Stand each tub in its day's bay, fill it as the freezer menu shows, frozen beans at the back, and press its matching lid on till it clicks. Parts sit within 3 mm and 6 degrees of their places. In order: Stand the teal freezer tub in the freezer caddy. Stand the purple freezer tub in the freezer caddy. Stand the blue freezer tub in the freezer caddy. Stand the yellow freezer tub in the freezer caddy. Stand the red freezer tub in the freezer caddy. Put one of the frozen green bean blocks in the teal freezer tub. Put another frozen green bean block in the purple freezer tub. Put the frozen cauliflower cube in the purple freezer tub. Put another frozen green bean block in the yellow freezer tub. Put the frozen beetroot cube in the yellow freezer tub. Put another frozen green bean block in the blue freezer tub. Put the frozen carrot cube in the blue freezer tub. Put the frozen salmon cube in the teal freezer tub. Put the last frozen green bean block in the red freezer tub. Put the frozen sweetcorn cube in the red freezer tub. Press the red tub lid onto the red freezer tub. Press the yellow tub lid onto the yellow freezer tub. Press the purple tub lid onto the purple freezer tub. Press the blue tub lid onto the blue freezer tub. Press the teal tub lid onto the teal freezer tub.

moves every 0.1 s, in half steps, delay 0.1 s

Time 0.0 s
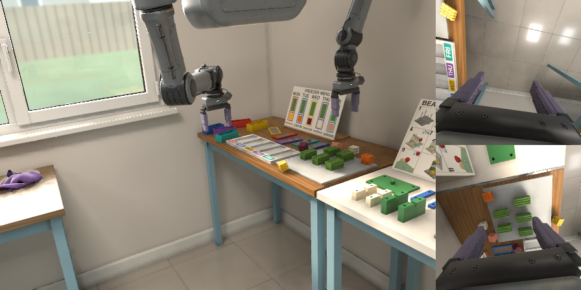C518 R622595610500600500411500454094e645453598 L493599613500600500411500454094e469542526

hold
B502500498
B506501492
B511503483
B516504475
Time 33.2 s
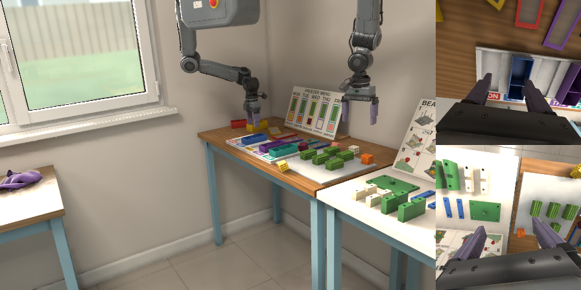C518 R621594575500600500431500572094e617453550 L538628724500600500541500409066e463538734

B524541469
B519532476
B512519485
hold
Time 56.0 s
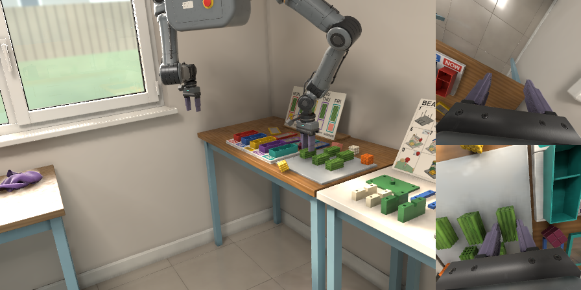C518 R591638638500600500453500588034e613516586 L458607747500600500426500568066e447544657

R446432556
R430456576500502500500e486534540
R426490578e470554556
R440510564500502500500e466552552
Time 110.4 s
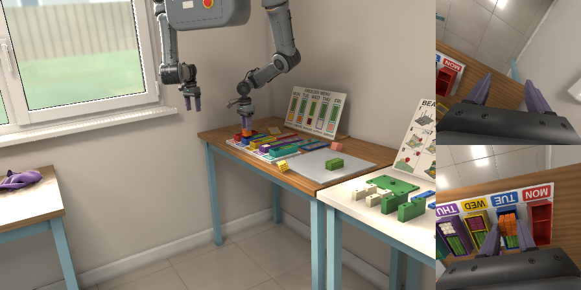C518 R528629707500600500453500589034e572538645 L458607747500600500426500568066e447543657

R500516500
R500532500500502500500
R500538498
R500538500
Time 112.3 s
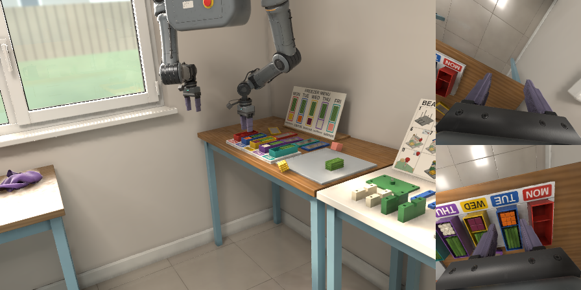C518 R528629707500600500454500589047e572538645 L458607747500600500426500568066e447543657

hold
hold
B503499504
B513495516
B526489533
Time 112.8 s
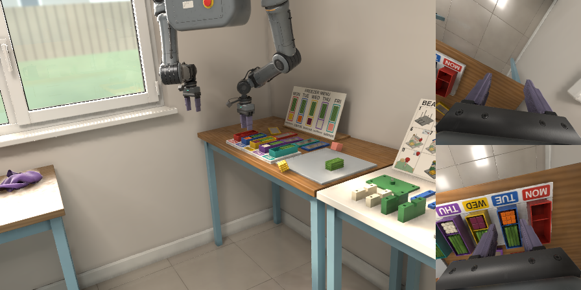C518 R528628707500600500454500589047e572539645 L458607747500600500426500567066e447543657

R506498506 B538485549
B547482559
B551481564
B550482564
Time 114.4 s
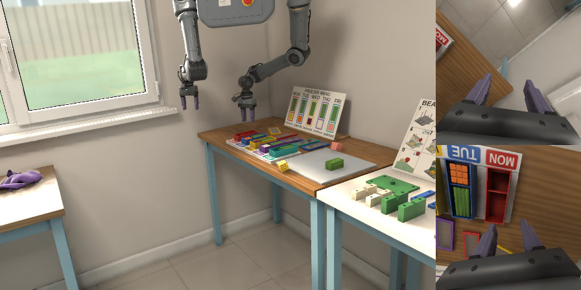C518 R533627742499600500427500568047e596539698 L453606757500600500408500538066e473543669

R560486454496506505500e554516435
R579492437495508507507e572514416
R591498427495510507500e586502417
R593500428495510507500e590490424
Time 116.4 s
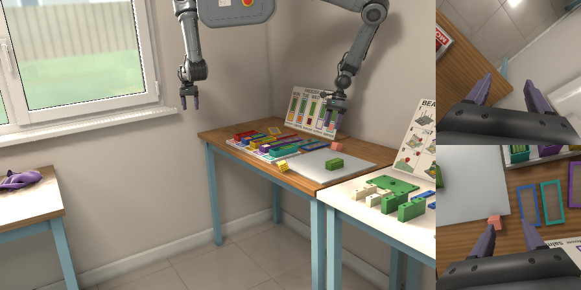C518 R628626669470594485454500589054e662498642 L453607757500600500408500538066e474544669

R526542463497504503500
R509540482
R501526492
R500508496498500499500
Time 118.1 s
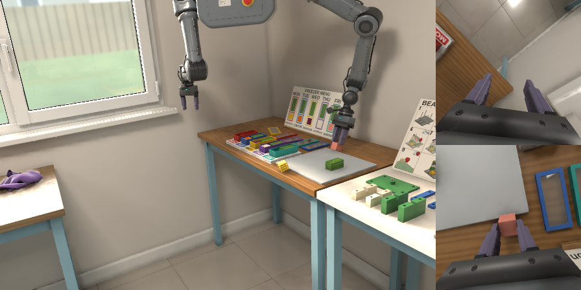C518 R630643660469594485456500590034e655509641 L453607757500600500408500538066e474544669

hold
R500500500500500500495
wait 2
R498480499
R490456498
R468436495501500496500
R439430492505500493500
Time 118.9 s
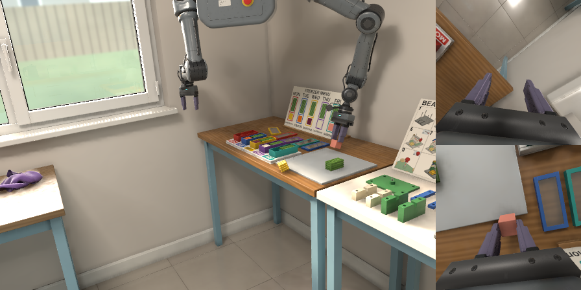C518 R629638660469594484456501590034e657505640 L453607757500600500408500538066e474544669

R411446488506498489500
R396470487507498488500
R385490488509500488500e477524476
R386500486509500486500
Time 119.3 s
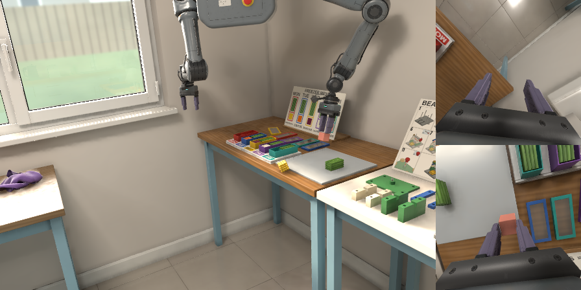C518 R611627658477597488456501590029e660497635 L453607757500600500408500538066e474544669

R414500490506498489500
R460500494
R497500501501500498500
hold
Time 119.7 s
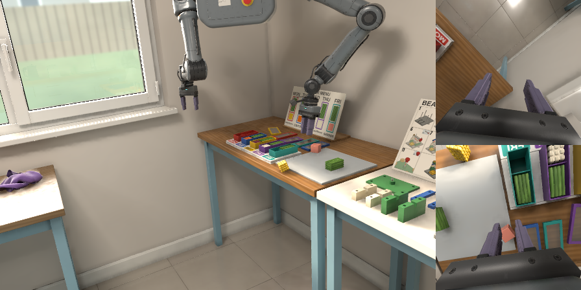C518 R593626656484598492455500589029e653504631 L453607756500600500408500538066e473543669

hold
R510502502503490497500
R525506503508480490500
R541516504512466485500
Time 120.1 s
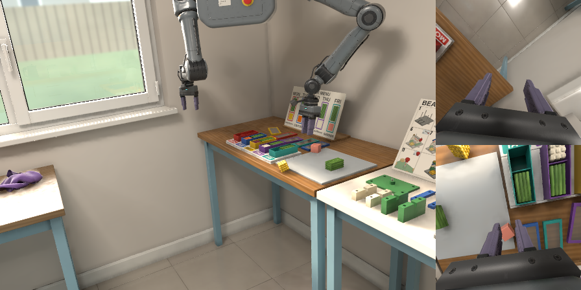C518 R595626656485599493453500588029e654504631 L453607757500600500408500538066e473543669

R547528505513458481525
R538536506510468484500
R518536502505482491500
R506524502
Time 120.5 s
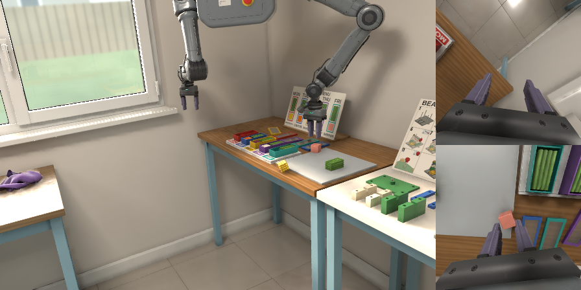C518 R604632657498600499432500573029e653505631 L453607757500600500408500538066e473543669

R502508501
hold
hold
hold
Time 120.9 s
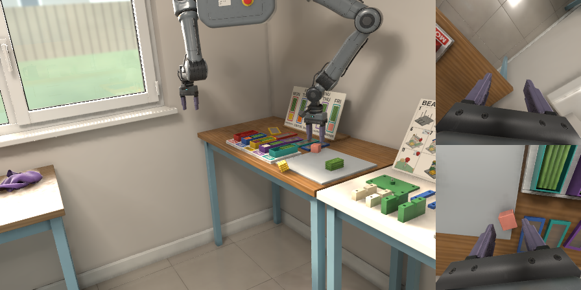C518 R604635657500600500429500571054e651507631 L453607757500600500408500538066e473543669

hold
R500506500500490500500
R500514500500482500500
R500524500500484500500
R500530500500490500476
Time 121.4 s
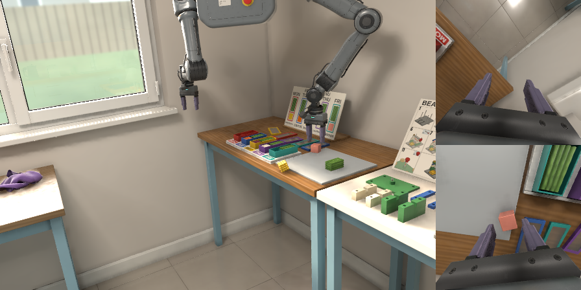C518 R604637657500600500425500566054e651508631 L453607757500600500408500538066e473543669

R500524500
R500512500
hold
hold
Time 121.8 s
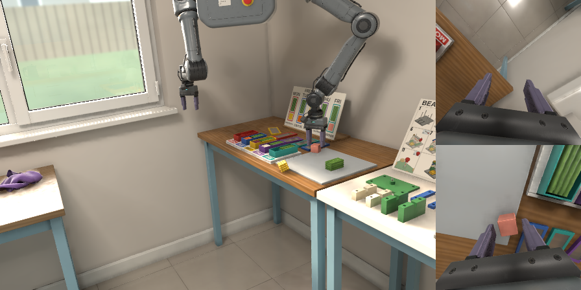C518 R604642657500600500422500562054e648511632 L453607757500600500408500538066e473543669

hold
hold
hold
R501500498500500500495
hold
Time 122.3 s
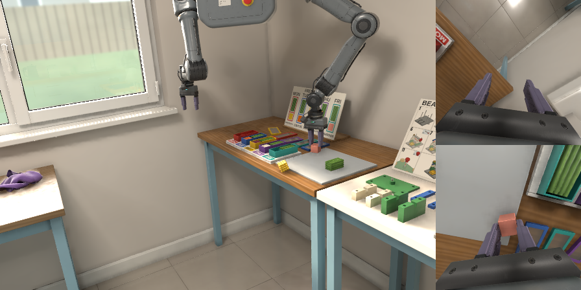C518 R604642657500600500422500562034e648512632 L453607757500600500408500538066e473543669

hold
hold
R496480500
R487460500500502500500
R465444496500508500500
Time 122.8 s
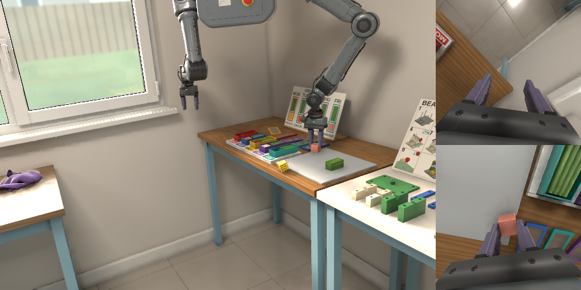C518 R604639657500600500422500563034e650509631 L453607757500600500408500538066e474543669

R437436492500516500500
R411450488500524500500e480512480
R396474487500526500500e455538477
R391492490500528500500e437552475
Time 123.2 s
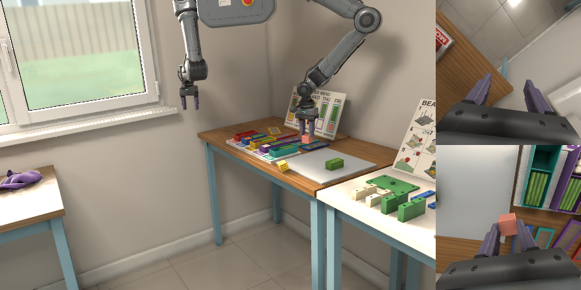C518 R591628655500600500430500571035e649508628 L453607757500600500408500538066e474543669

R392498488500528500500
R400504487501526498500
R411508488501522498500
R434512493502516501500
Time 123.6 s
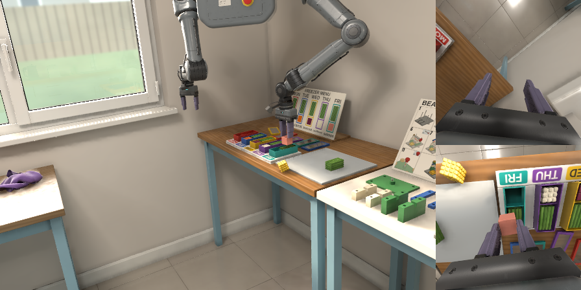C518 R568627652500600500446501584034e633520623 L453607757500600500408500538066e473543669

R459514496502510501500
R482510498500506500500
hold
hold
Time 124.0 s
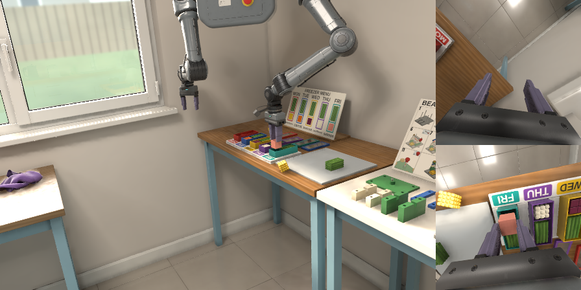C518 R557630651500600500454500589034e624526621 L453607756500600500408500538066e474543669

hold
R502514501
R502530501
R502538501e488510508
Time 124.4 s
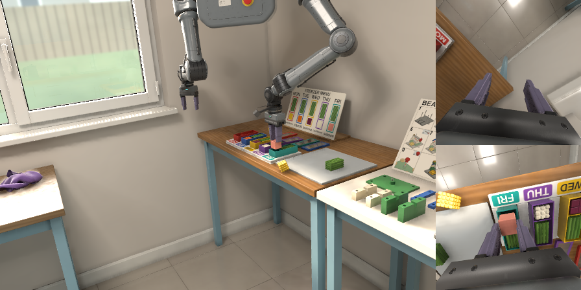C518 R558631651500600500454500589034e623526621 L453607757500600500408500538066e474543669

R500540500
R499530502
R500516500500500500513
R502508501500500500500
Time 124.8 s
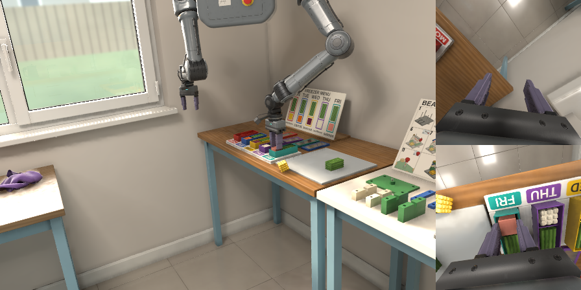C518 R557639651500600500454500589034e620528622 L453607757500600500408500538066e473543669

hold
hold
hold
hold
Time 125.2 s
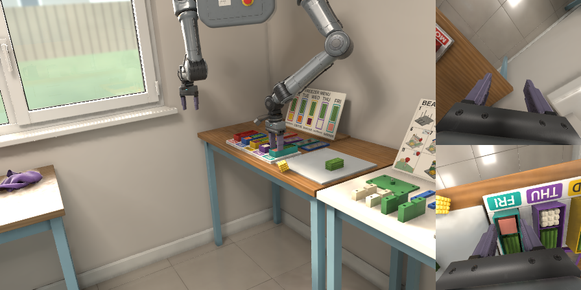C518 R558640651500600500454500589047e620528622 L453607757500600500408500538066e473543669

hold
hold
R501500498500500500467
hold
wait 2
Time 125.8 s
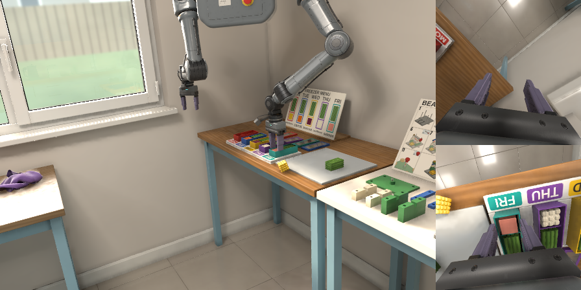C518 R558640651500600500454500589047e620528622 L453607757500600500408500538066e473543669

hold
hold
hold
hold
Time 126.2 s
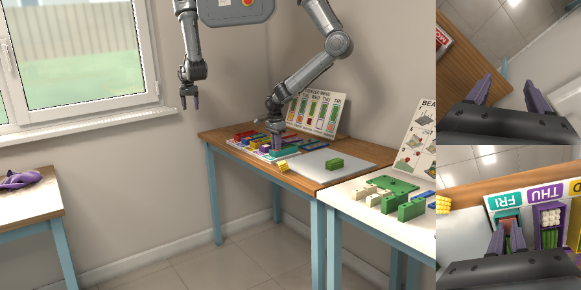C518 R558640651500600500454500589014e620528622 L453607757500600500408500538066e473543669

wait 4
R500502500
R500506500
R500506500
hold
R500502500
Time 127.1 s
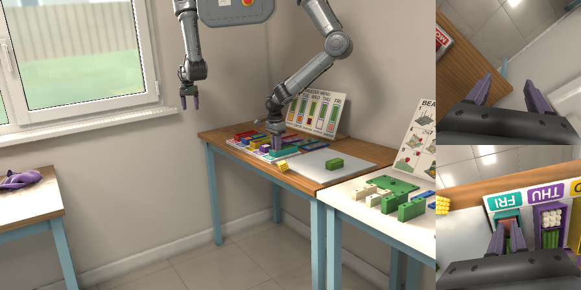C518 R558641651500600500454500589014e619528622 L453607757500600500408500538066e473543669

R498502499
hold
R496500499
hold
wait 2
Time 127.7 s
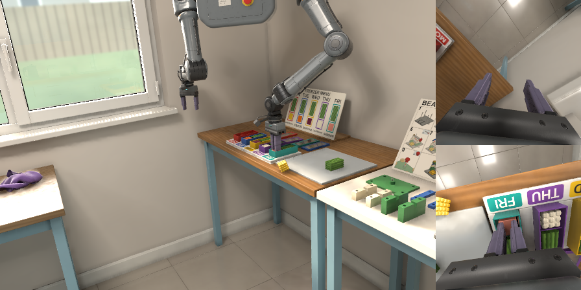C518 R557641651500600500454500589014e619529622 L453607757500600500408500538066e473543669

R500496500
R500494500500500500533
R502496501
hold
R502500501
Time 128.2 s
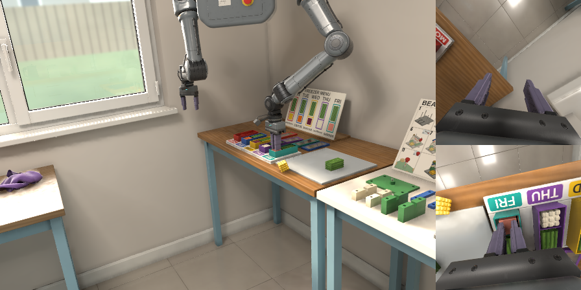C518 R557640651500600500454500589014e620528622 L453607757500600500408500538066e473543669

hold
hold
hold
hold
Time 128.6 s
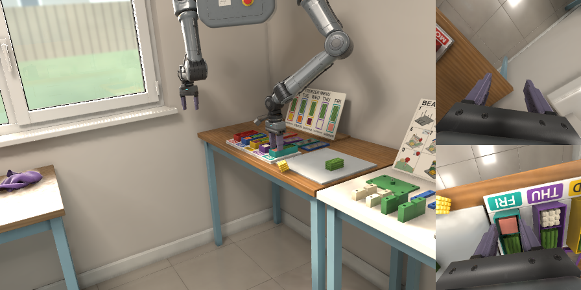C518 R558640651500600500454500589047e620528622 L453607757500600500408500538066e473543669

hold
R509482493
R522464480
R549464454
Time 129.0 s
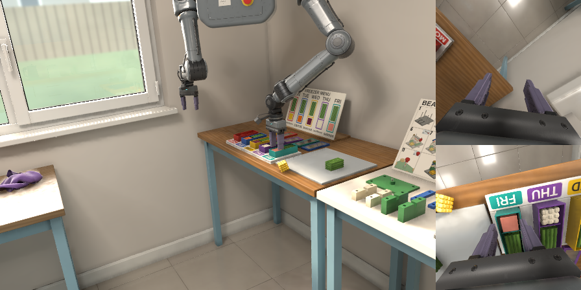C518 R559637650500600500454500589047e621527622 L453606757500600500408500538066e473543669

R572474431500500500507e566446484
R585484420e568442489
R587494419
R586500417
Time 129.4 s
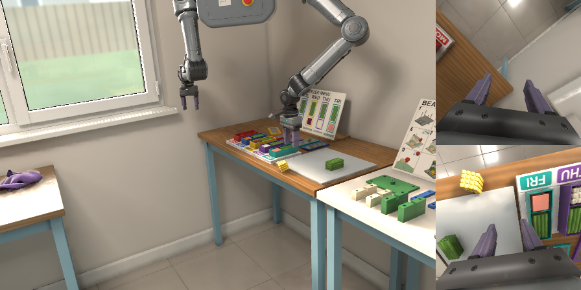C518 R575632635500600500454500589054e634516618 L453607757500600500408500538066e474543669

R586500417
R588500417
R583502420
R579504425e524472505
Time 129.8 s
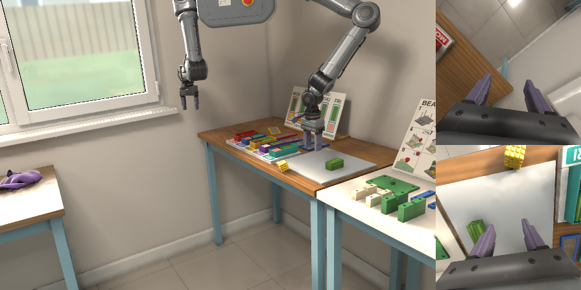C518 R594632617500600500454500589054e643505617 L453607757500600500408500538066e474543669

R572506433
R555512448
R535516464
R516510485
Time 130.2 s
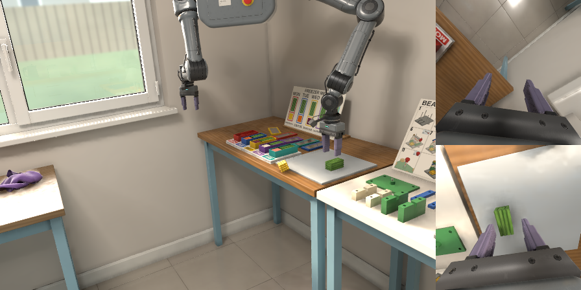C518 R608634603500600500454500589054e647500617 L453607756500600500408500538066e473543669

R506504496
hold
hold
hold
hold
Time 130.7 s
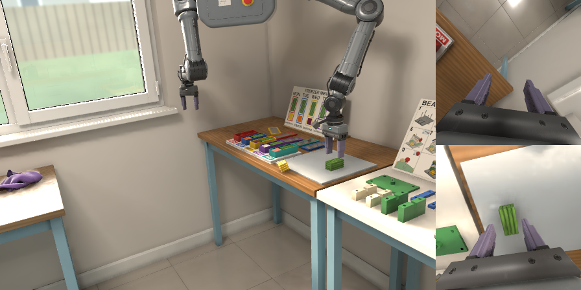C518 R610635602500600500454500589054e646501616 L453607757500600500408500538066e473543669

R499512502500498500500
R499524502
R499528502500498500500
R500524500500498500476
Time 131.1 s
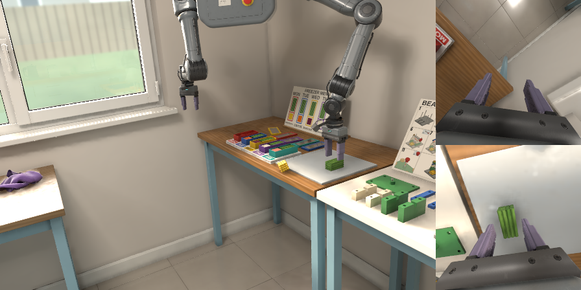C518 R610639602500600500453500588054e645502616 L453607757500600500408500538066e473543669

R502516501
hold
R500502500
hold
